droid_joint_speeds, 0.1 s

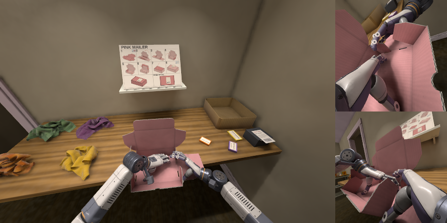R joints -6 31 -17 97 128 -36 -56, 461 -112 859, 12 90 -42, 83 14 54, 96, tips 13 -31 113, 21 114 119, 4 117 119, -9 131 104, -29 115 94. L joints 24 14 -42 99 37 -69 -15, 487 -21 816, 2 -2 -100, -50 86 -3, 96, tips 12 37 105, 21 -129 107, 3 -130 108, -12 -130 105, -30 -125 84. Torso joints 729. Base. Camera 131 -16 1461, 82 -14 -55, -17 -98 0

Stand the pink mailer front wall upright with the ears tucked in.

[0.05, 0.22, -0.15, 0.15, -0.07, 0.22, 0.42, 0.00, 0.000, 0.015, 0.010, 0.005, -0.011, 0.001, 0.000, 0.000, 0.000, 0.000, 0.000, 0.000, 0.000, 0.000, 0.000, 0.00, 0.00, 0.00, 0.00, -0.01, 0.00, 0.01, 0.00, 0.000, 0.000, 0.000, 0.000, 0.000, 0.000, 0.000, 0.000, 0.000, 0.000, 0.000, 0.000, 0.000, 0.000, 0.000, 0.000, 0.000, 0.000, 0.00]
